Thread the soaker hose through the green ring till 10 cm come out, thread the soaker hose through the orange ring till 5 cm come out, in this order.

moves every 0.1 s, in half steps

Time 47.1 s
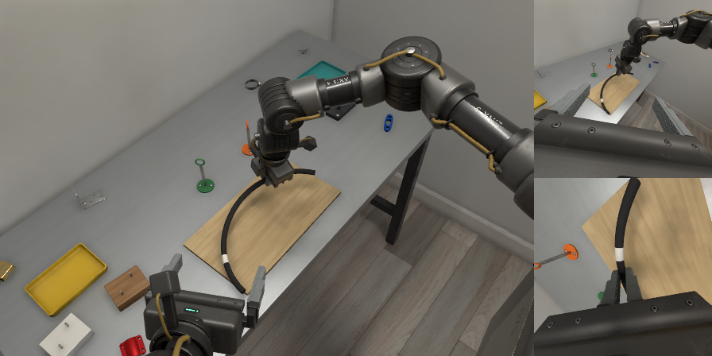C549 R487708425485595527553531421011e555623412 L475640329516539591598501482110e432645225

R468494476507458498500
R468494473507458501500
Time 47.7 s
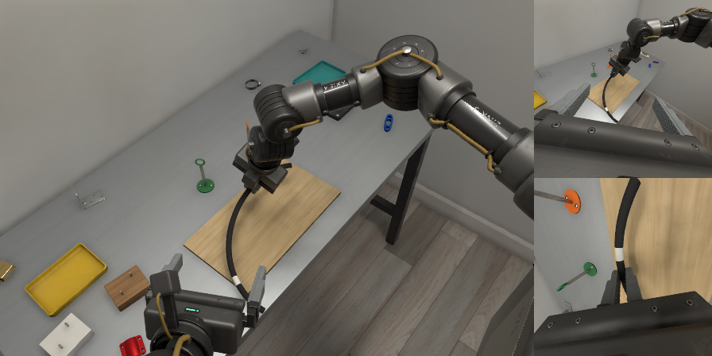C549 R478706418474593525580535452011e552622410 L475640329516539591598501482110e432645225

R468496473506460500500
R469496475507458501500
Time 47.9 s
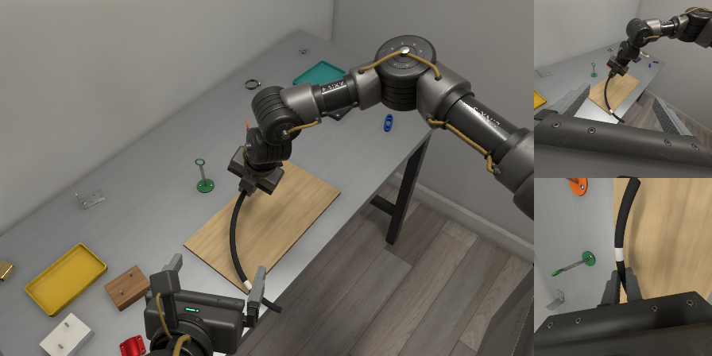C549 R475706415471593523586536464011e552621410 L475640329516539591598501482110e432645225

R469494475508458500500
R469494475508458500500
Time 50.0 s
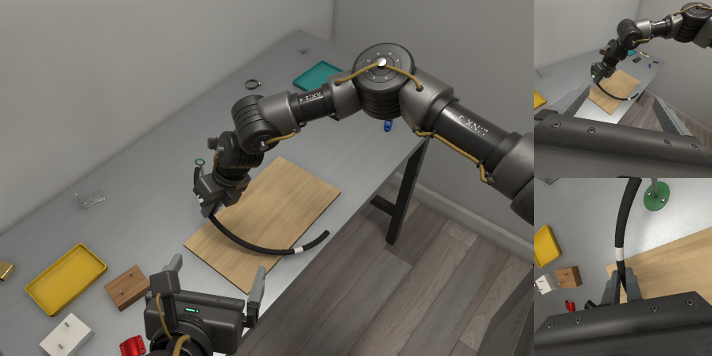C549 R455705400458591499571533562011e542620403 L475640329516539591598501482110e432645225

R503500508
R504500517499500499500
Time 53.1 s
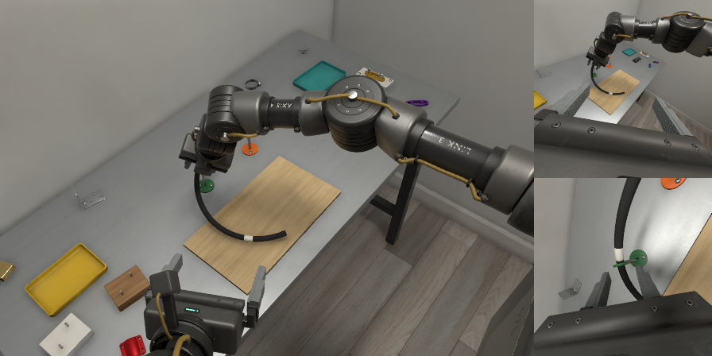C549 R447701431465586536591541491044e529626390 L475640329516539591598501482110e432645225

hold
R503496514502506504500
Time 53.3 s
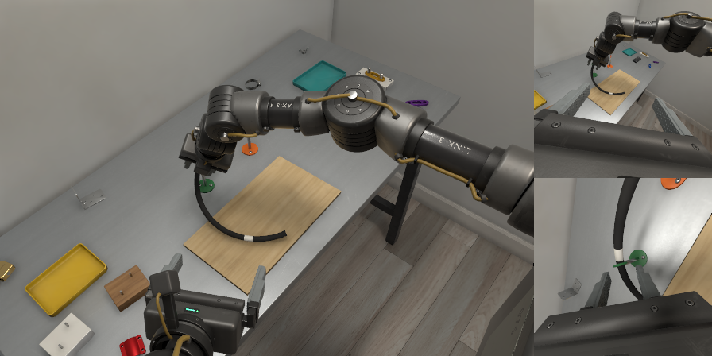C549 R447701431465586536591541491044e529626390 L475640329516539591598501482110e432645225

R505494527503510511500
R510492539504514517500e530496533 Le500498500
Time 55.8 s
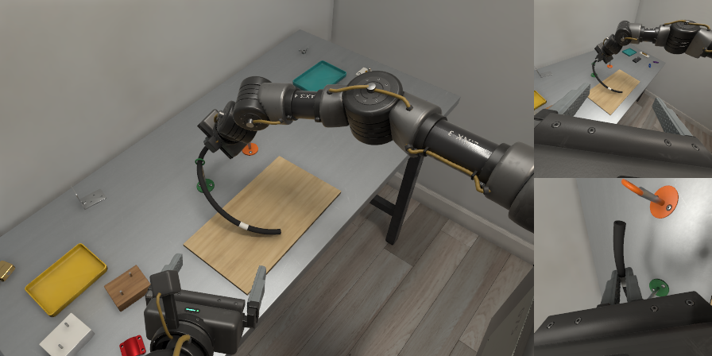C549 R452702453457576549564564458011e539632400 L475640329516539591598501482110e432645225

R514508538495520512500
R509506522499512507500
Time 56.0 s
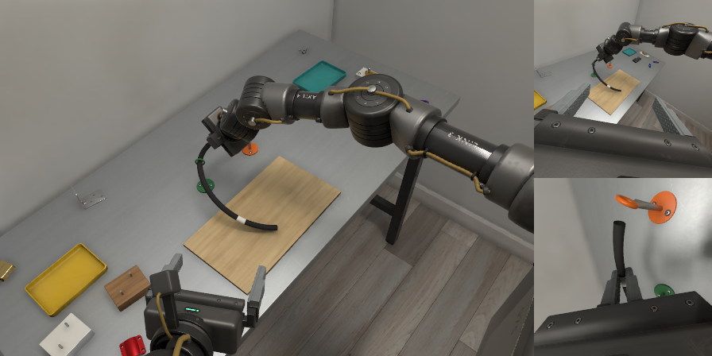C549 R454703457458575551559565453011e539634400 L475640329516539591598501482110e432645225

R503502511500506503500
hold
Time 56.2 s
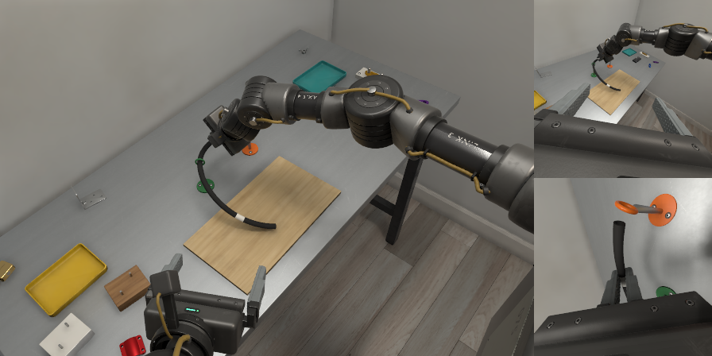C549 R454703457458575551558566452011e539634400 L475640329516539591598501482110e432645225

R500500500
hold
hold
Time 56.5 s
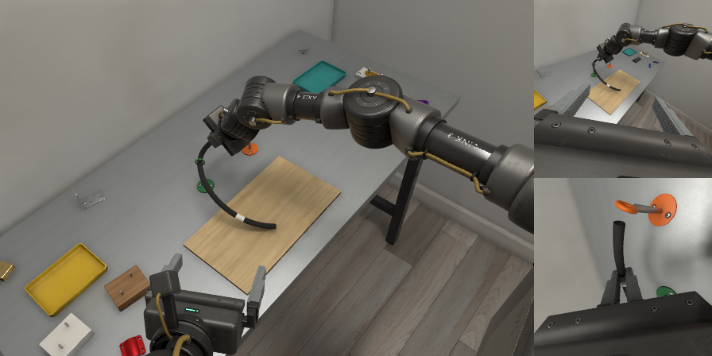C549 R454703457458575551558566452011e539634400 L475640329516539591598501482110e432645225

hold
R504506504
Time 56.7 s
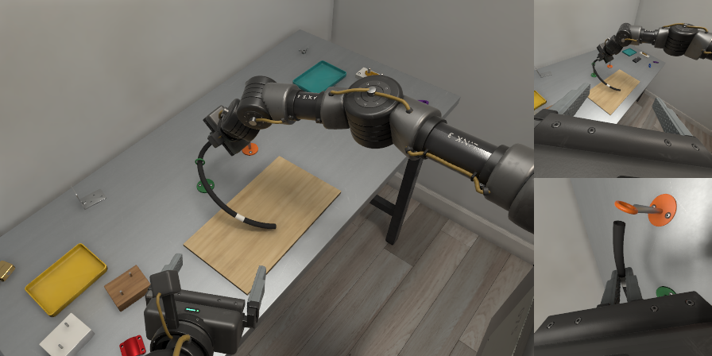C549 R454703457458575551558566452011e539634400 L475640329516539591598501482110e432645225

R510512507499500501500
R515512508497502503500
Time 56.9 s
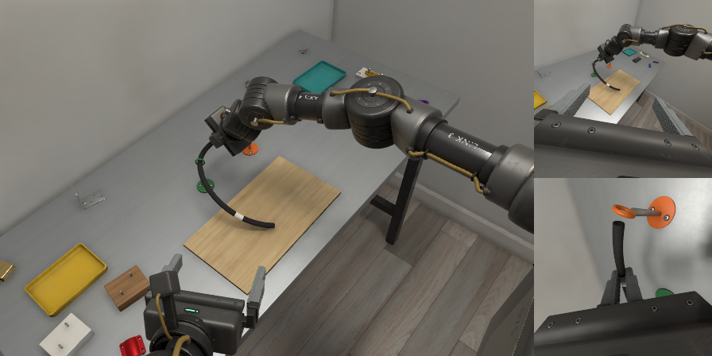C549 R455704458457575551558566452011e540635401 L475640329516539591598501482110e432645225

R516506509497504503500
R516500509497506503500
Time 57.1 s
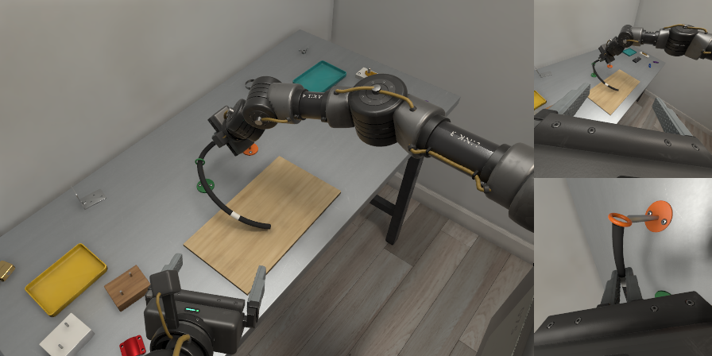C549 R457705459457575551556566450011e542635402 L475640329516539591598501482110e432645225

R517496508497506503500
R517494508497508503500
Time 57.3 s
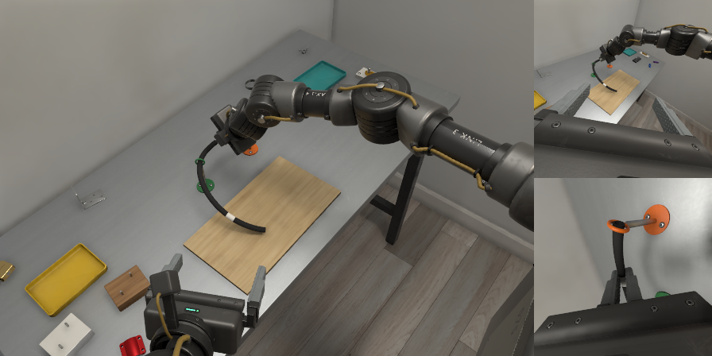C549 R458704460458575551554566449011e543635404 L475640329516539591598501482110e432645225

R522492512496512504500
R526490516492518509500
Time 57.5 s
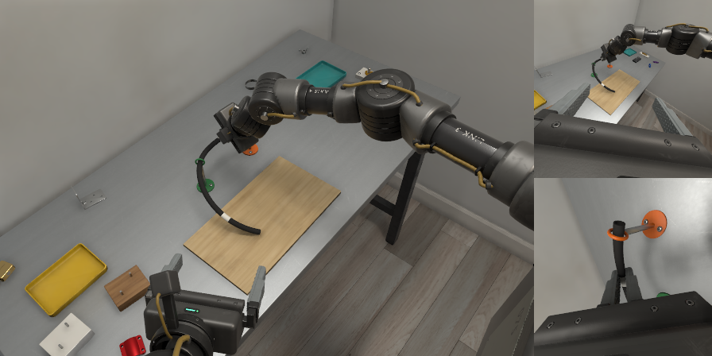C549 R460704461459575552551566445011e545634405 L475640329516539591598501482110e432645225

R533488520491524513500
R539488522492528515500
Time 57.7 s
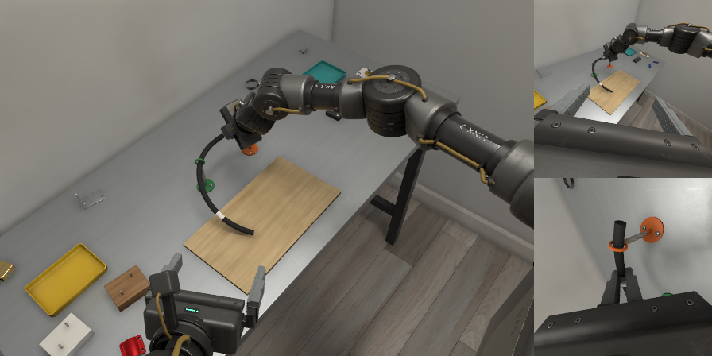C549 R463702463459575553543567439011e548634407 L475640329516539591598501482110e432645225

R541492521492528515500
R535494518492524512500e528496517
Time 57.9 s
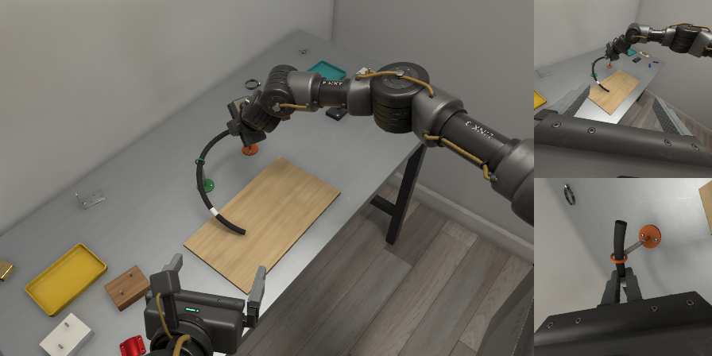C549 R467702465461574555533567434011e552634410 L475640329516539591598501482110e432645225

R526496513493518510500e519496512
R515496508497510506500
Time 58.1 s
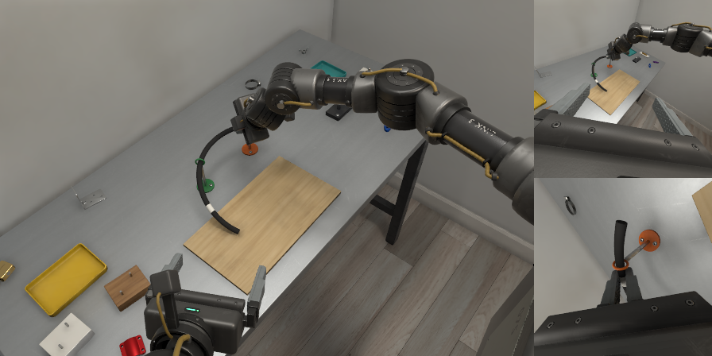C549 R470701466462574555528566431011e554634411 L475640329516539591598501482110e432645225

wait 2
R500500500
hold
R500500500500500500533
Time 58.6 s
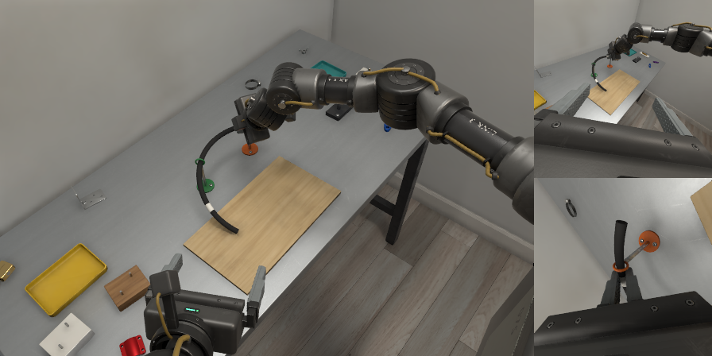C549 R470701466462574556527567430011e555634411 L475640329516539591598501482110e432645225

hold
hold
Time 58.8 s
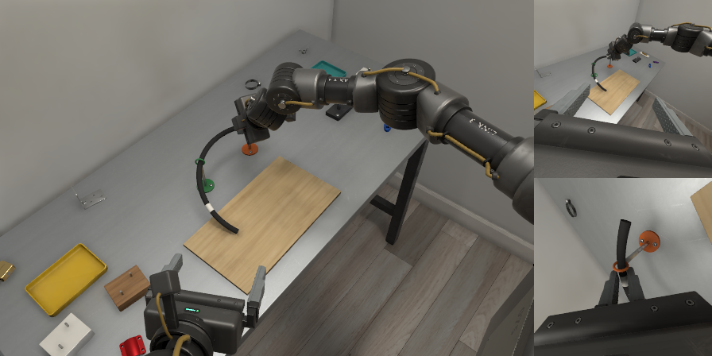C549 R470701466462574556527567430023e555634411 L475640329516539591598501482110e432645225

hold
hold
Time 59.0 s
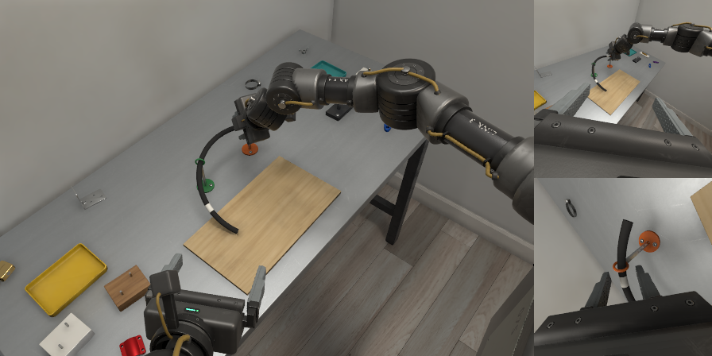C549 R470701466462574556527567430044e555634411 L475640329516539591598501482110e432645225

hold
R504490493
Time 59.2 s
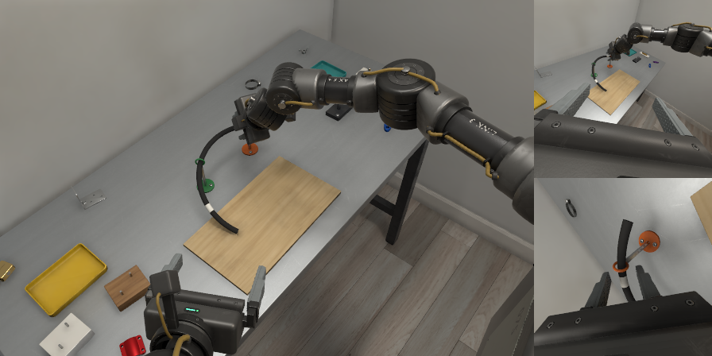C549 R470701466462574556527567430044e555634411 L475640329516539591598501482110e432645225

R512476481
R523460469499500499500
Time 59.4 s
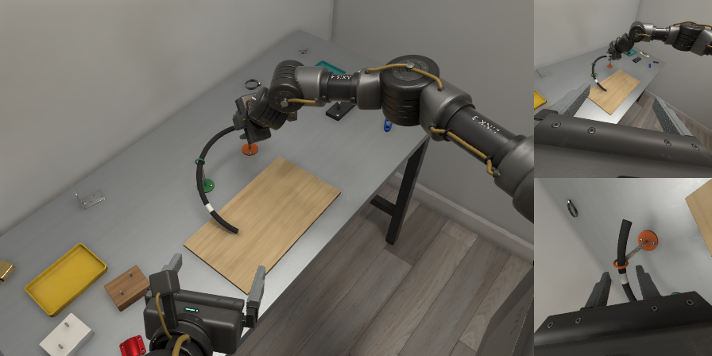C549 R471699464462574556527567430044e557633412 L474640329516539591598501482110e432645225

R529450462496500499500
R536440452491498498520
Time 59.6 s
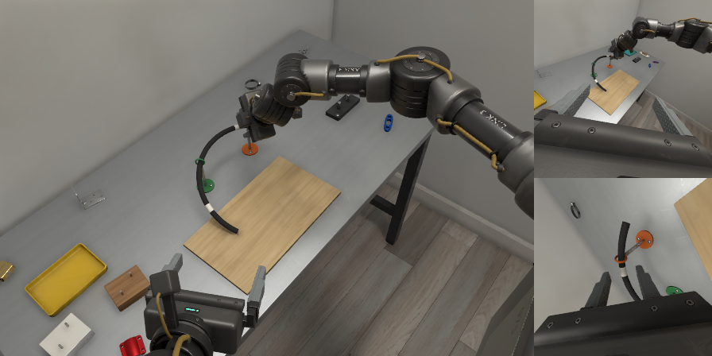C549 R474693460462575555527565429044e560630414 L475640329516539591598501482110e432645225

R543438444486496495500
R550434440480494492537
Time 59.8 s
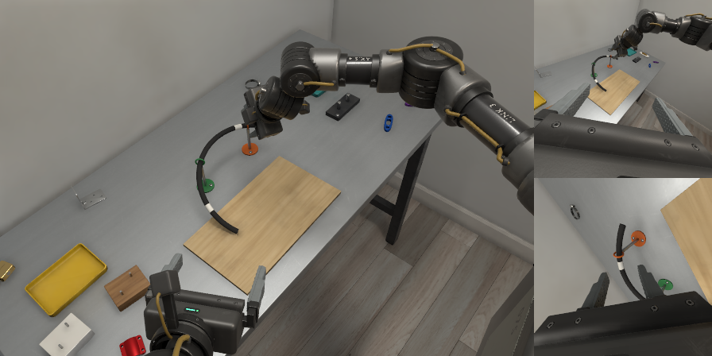C549 R479687454462578550530561427058e565626417 L475640329516539591598501482110e432645225

R554434438476494491500e536450514
R548442444476496491525e529446507
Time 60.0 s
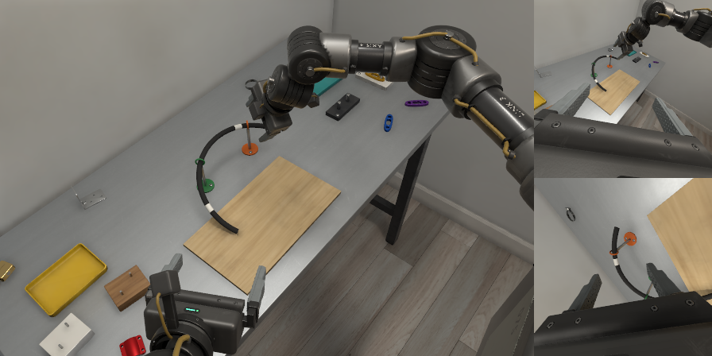C549 R484681449463582543533555423087e569622418 L475640329516539591598501482110e432645225

R538454456480496492500e521446503
R524472471486498495500e513462501
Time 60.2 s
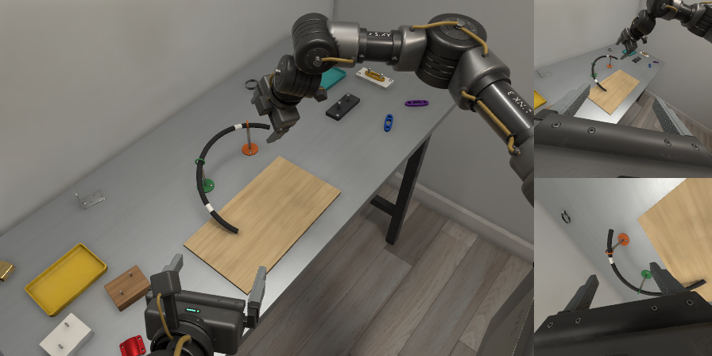C549 R487677445465586538535550420090e571617419 L475640329516539591598501482110e432645225

hold
R504498496
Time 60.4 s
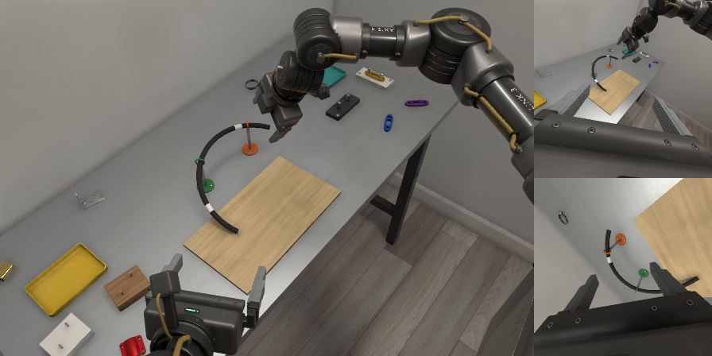C549 R488676444465587536535548419090e572614419 L475640329516539591598501482110e432645225

hold
hold
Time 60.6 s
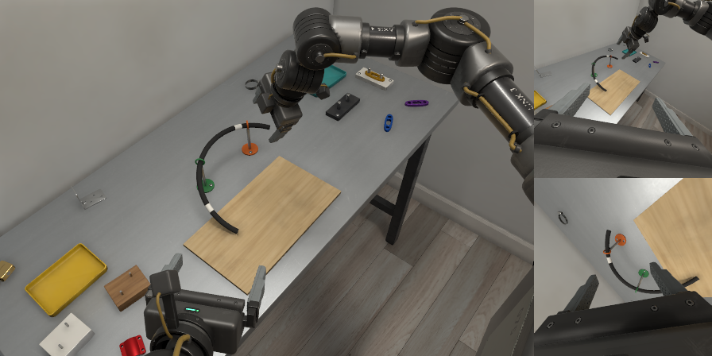C549 R488676444465587536535548419090e572614419 L475640329516539591598501482110e432645225

hold
hold
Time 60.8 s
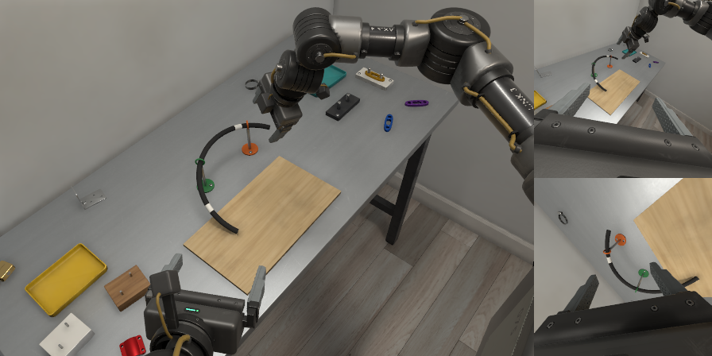C549 R488676444465587536535548419090e572614419 L475640329516539591598501482110e432645225

hold
hold
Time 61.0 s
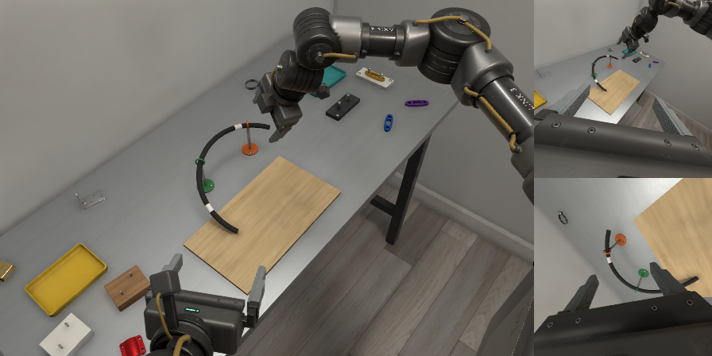C549 R488676444465587536535548419090e572614419 L475640329516539591598501482110e432645225

hold
hold
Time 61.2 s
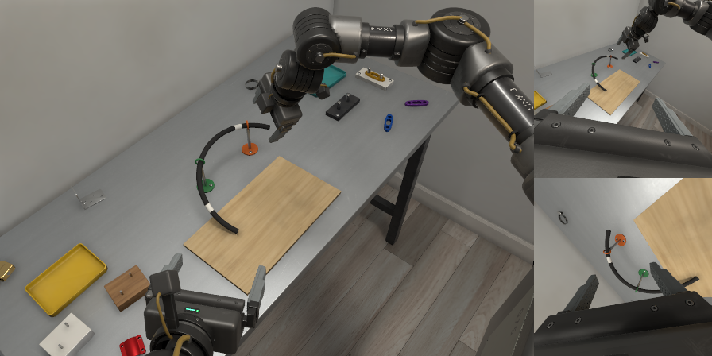C549 R488676444465587536535548419090e572614419 L475640329516539591598501482110e432645225

done
